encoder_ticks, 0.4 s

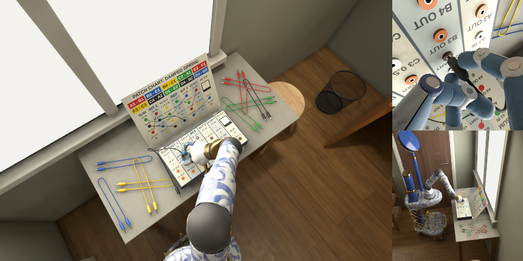R joints 30 34 -20 105 61 63 -131, 498 -208 76, 46 46 -76, 54 53 65, 22, tips 0 28 102, 15 1 141, -14 1 141. Torso joints 414. Base. Camera 264 -94 995, 30 -22 -93, -58 -82 1
2385,2432,1822,3244,2743,2770,560,22,0,28,102,15,1,141,-14,1,141,414,0,0,2048

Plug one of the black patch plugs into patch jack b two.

2385,2432,1823,3244,2744,2769,559,28,0,28,102,16,8,145,-16,7,145,414,0,0,2048
